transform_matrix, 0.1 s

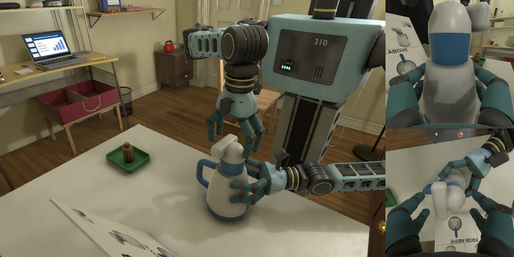R 498 17 214, 0 0 -100, -3 100 0, 86, tips 18 -53 131, 19 49 131, -19 49 131, -19 -49 131. L 495 27 101, 71 -71 0, -71 -71 -1, 69, tips 19 42 131, 19 -43 131, -19 -56 131, -19 56 131. Base. Camera 882 264 522, -61 -60 -52, -71 71 1
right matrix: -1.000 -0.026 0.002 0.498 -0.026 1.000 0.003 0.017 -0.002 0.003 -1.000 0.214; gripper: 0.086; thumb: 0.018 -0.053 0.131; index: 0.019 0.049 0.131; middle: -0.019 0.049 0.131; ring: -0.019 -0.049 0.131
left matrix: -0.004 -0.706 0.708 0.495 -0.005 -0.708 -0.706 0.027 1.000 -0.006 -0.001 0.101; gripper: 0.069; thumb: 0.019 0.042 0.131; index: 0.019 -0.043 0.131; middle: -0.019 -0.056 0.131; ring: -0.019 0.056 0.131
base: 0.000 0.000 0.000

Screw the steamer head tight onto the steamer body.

right matrix: -0.898 -0.441 -0.001 0.497 -0.441 0.898 0.003 0.017 -0.001 0.003 -1.000 0.228; gripper: 0.084; thumb: 0.018 -0.051 0.131; index: 0.019 0.051 0.131; middle: -0.019 0.052 0.131; ring: -0.019 -0.051 0.131
left matrix: -0.002 -0.707 0.707 0.495 -0.004 -0.707 -0.707 0.027 1.000 -0.004 -0.001 0.101; gripper: 0.054; thumb: 0.019 0.015 0.127; index: 0.018 -0.002 0.122; middle: -0.020 -0.017 0.130; ring: -0.020 0.020 0.130
